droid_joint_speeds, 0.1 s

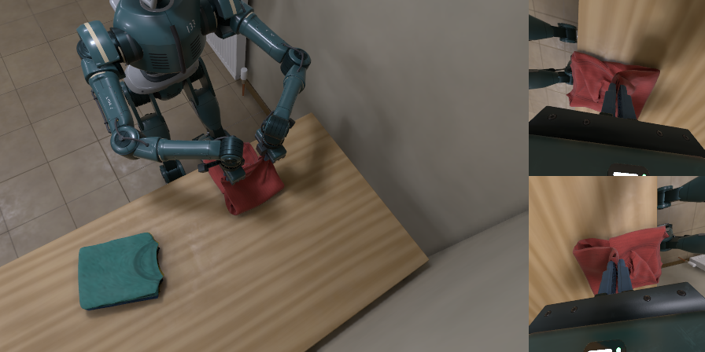R joints 79 10 -72 67 -101 104 144, 520 -39 932, -12 0 -99, -99 -2 12, 5. L joints 80 22 -74 75 -97 103 142, 521 110 935, -11 0 -99, 99 1 -11, 6. Torso joints 365. Base. Camera 973 -291 2010, -33 30 -90, 54 84 8

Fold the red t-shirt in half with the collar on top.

[0.00, -0.01, 0.00, -0.02, 0.00, 0.00, -0.01, 0.94, 0.00, -0.01, 0.00, -0.02, 0.00, 0.00, -0.01, 0.93, 0.000, -0.186, 0.000, 0.00]
